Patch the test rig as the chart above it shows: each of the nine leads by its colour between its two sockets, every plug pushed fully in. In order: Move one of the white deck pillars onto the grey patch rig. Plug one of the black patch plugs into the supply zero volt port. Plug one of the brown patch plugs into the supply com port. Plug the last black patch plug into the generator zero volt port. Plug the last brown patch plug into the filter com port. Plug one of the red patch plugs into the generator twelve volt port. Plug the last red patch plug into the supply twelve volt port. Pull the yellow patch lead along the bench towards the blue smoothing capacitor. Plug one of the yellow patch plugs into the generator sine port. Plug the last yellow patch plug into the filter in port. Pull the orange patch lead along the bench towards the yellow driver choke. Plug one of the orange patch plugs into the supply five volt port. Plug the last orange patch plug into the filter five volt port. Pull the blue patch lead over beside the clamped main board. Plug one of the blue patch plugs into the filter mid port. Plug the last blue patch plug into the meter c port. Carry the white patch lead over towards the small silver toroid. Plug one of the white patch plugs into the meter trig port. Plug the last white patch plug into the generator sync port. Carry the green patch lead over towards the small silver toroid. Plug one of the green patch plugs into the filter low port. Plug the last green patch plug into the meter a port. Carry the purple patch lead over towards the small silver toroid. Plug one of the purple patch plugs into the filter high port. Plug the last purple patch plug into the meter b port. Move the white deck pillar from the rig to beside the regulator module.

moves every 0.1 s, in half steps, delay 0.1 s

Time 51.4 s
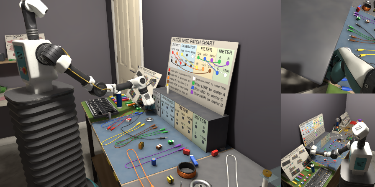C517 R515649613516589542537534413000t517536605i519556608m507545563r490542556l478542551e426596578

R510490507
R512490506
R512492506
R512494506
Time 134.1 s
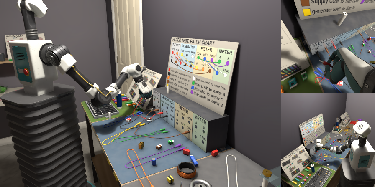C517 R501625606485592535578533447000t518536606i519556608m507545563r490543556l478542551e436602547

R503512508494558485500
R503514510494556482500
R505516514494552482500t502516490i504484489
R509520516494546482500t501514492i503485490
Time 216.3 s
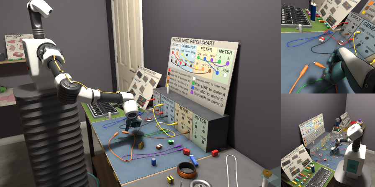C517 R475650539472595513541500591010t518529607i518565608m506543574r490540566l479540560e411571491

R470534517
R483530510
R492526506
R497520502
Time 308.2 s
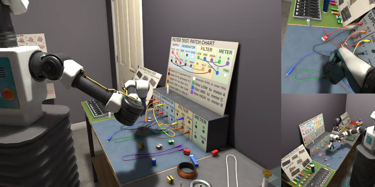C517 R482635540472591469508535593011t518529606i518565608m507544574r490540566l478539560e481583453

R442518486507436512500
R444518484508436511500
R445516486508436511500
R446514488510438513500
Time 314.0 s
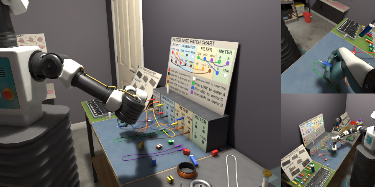C517 R468640529481594471447515583000t518536606i520556608m507545562r490543556l478542550e483578446

R540478507480550480500t502508496i501492495
R539480506480552480500i502492496
R539480506482552479500
R536482505485552476500
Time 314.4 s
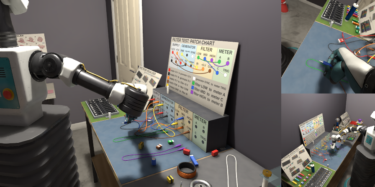C517 R476637530482592465482532593000t518535606i520556608m507545562r490543556l478542550e487570446

R531484505488552477500
R530486503491554477500t501509496i501490494
R530486503495554476500t501511494i501488492
R530486503498554477500t501513493i501487491
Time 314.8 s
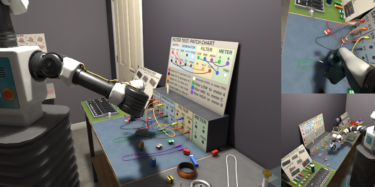C517 R483634530483592464521539590000t518535606i520556608m507545562r490543556l478542550e487570445

R528486501501554477500t502515492i501485490
R527486503503554478500t502517490i501484489
R526488501509554478500t503519489i502482488
R524488499513554480500
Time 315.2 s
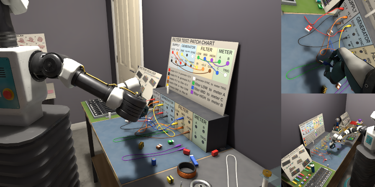C517 R489632531485595472558532575000t518536605i519556607m507545562r490543556l478542550e485575445

R525488497516552481500t503517490i503484489
R526488495516552481500t503515492i503486491
R528490494519552481500t502512494i502488493
R528488494520552483500t502514493i503487492
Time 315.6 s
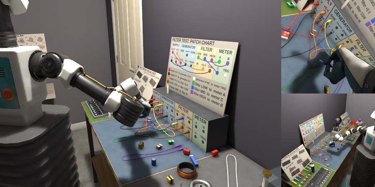C517 R495630531490599487584516552000t518536606i519556608m507545562r490543556l478542550e482579443

R531490492523552483500t502516491i503485490
R533490491524552485500t502512494i503488493
R535492487525552487500t501509496i502491495
R538494484524552489500t501508496i502492495
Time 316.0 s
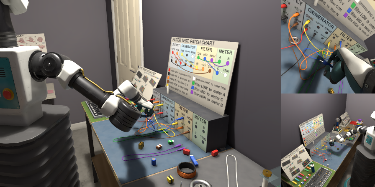C517 R502628530499600505598500520000t518536606i518556608m507545562r490543556l478542550e479583441

R541494482524552489500
R546494481524554492500
R545498479521554495500i501491495
R546498478518556497500
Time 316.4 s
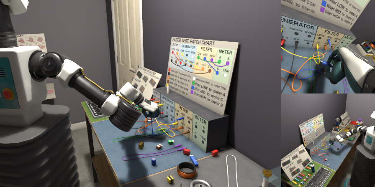C517 R512628526509597520598494483000t518535606i519556608m507545562r490543556l478542550e479582440

R545500477514556499500
R547500476514556502500
R545502474512556503500
R549504469510558503500
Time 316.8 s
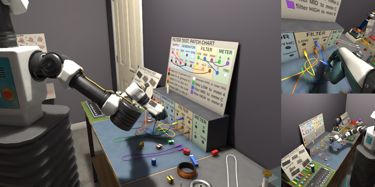C517 R522628522518595525584498446000t518535606i519556608m507545562r490543556l478542550e479583442

R550508463506558501500
R556516451501558502500
R559528439497554502500
R566540431494544502500
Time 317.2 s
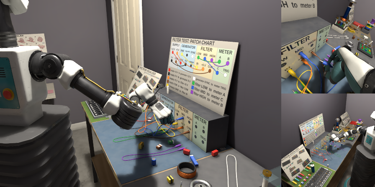C517 R533631513526595520557502418000t518535606i519556608m507545562r490543556l478542550e480584447

R566550434496532501500t501510495i502489493
R565556447497520500500t501512494i502488492
R564556465t501514493i503486491
R557550483500502500500t502516491i503484489
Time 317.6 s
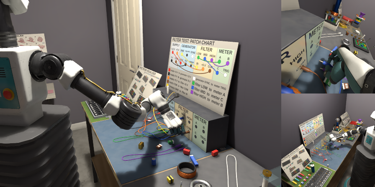C517 R546642501528595512539500408000t518535606i521556608m507545562r490543556l478542550e479585450

R545536494t503518490i501483488
R527520500t504518489
R511508502500498497500
Rt503516490i504484489
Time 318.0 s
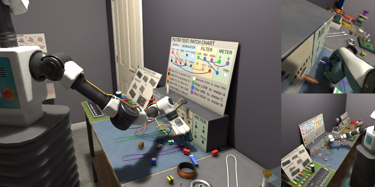C517 R555649499527595512538501408000t518536605i519556607m507545562r490543556l478542550e476590458

Rt502512494i503488492
Rt501507497i502492496r500500499
Ri502492495
hold
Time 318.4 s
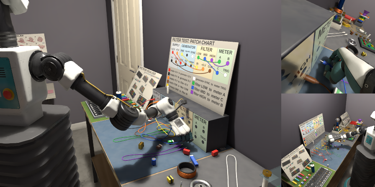C517 R555649499528595512539500408000t519535606i519556608m507545562r490543555l478542550e476590458

R498494501t500508496i501491495r500500501
hold
hold
hold
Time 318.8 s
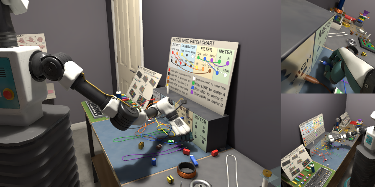C517 R555649499528595512539500408000t518535606i519556608m507545562r490543556l478543550e476590458

R501496502
R505496504
R508498504
R508500504
